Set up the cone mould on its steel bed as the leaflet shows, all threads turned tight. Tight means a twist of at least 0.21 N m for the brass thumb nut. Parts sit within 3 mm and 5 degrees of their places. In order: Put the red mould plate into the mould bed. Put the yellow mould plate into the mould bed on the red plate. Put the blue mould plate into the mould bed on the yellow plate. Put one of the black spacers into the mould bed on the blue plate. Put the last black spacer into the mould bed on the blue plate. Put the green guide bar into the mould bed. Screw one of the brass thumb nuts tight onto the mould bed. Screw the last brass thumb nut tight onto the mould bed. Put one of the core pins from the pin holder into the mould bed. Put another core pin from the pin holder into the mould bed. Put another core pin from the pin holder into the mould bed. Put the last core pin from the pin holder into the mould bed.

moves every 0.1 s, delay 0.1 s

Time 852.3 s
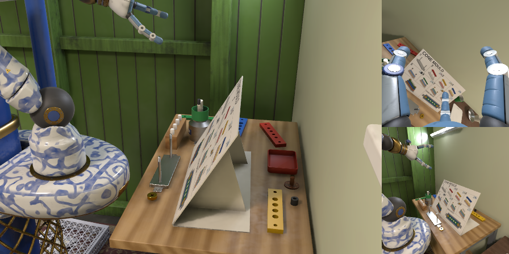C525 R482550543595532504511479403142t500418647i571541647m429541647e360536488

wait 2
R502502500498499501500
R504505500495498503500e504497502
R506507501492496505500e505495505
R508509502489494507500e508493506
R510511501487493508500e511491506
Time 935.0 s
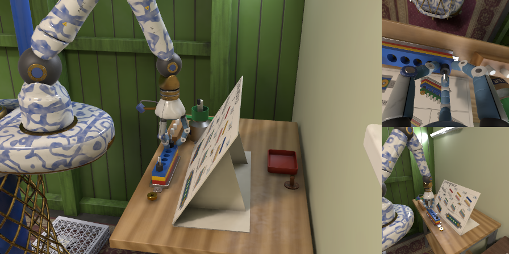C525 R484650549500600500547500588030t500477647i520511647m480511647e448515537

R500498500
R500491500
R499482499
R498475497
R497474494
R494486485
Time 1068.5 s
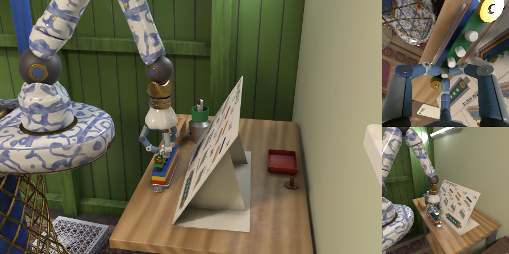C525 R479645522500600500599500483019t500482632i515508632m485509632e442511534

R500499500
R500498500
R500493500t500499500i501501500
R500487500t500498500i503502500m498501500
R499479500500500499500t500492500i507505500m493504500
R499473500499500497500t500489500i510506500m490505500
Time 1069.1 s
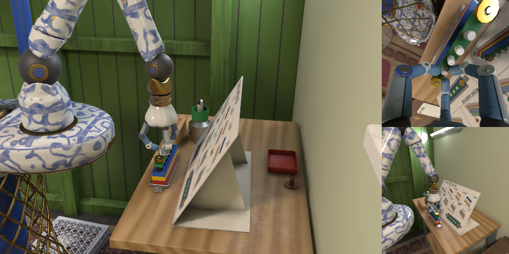C525 R479641522500600500598500483022t500481632i517509632m483510632e437508535

R499468500499501494500t500491500
R499465500499501492500
R499464500500500491500
R499466500499500491500
R499470500499500492500
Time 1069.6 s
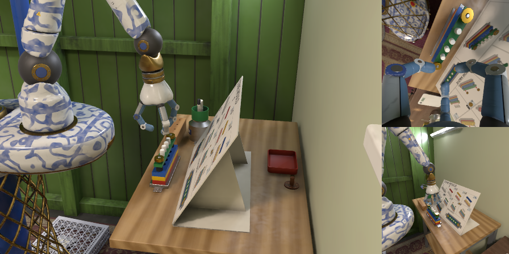C525 R479623521514599499597486482043t500470632i526515633m474514632e415499530

R499476501499500493500
R500483500499500495500
R500489500500500497500
R500494500500500498500
hold
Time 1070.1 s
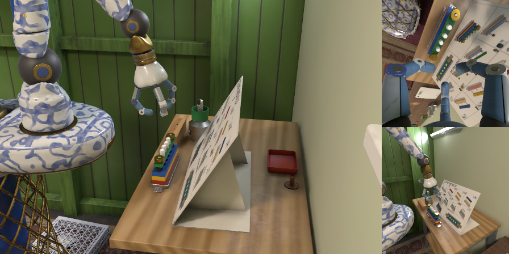C525 R479613522524597498596476483043t500470632i526515633m474514632e403498525

hold
hold
hold
hold
hold
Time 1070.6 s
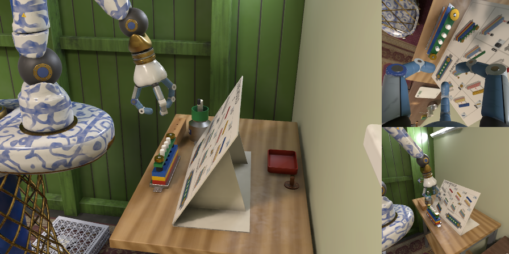C525 R479613522524597498595476483043t500470632i526515633m474514632e403498525

hold
hold
hold
hold
hold
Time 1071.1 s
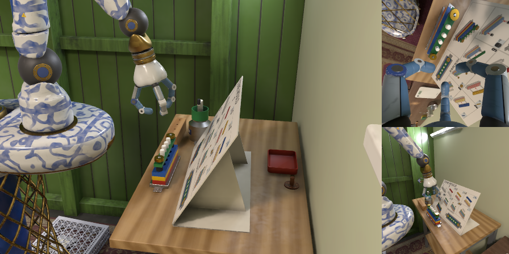C525 R479613522524597498595476483043t500470632i526515633m474514632e403498525

done
